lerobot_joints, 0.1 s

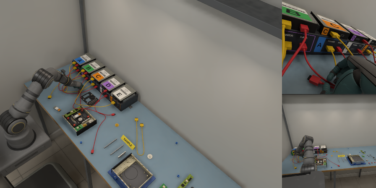R joints -2 49 35 98 86 -53 -31, 561 181 19, 28 21 -94, 65 -76 3, 1, tips 14 29 91, 15 49 92, 5 37 63. Torso joints 564. Base. Camera -49 -870 1203, 55 43 -72, 69 -72 10
{"j1.pos": -2.2, "j2.pos": 48.9, "j3.pos": 35.0, "j4.pos": 97.6, "j5.pos": 86.0, "j6.pos": -53.5, "j7.pos": -30.6, "grip.pos": 2, "thumb_x.pos": 14.5, "thumb_y.pos": 29.2, "thumb_z.pos": 90.8, "index_x.pos": 15.1, "index_y.pos": 49.4, "index_z.pos": 92.0, "middle_x.pos": 5.4, "middle_y.pos": 36.6, "middle_z.pos": 62.8, "t1.pos": 563.6, "forward.pos": 0.0, "left.pos": 0.0, "turn_left.pos": 0.0}

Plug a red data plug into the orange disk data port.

{"j1.pos": -3.0, "j2.pos": 52.4, "j3.pos": 34.3, "j4.pos": 93.9, "j5.pos": 86.4, "j6.pos": -53.0, "j7.pos": -35.2, "grip.pos": 0, "thumb_x.pos": 15.0, "thumb_y.pos": 29.7, "thumb_z.pos": 89.3, "index_x.pos": 15.6, "index_y.pos": 45.9, "index_z.pos": 90.5, "middle_x.pos": 5.4, "middle_y.pos": 36.6, "middle_z.pos": 61.3, "t1.pos": 563.6, "forward.pos": 0.0, "left.pos": 0.2, "turn_left.pos": 0.0}
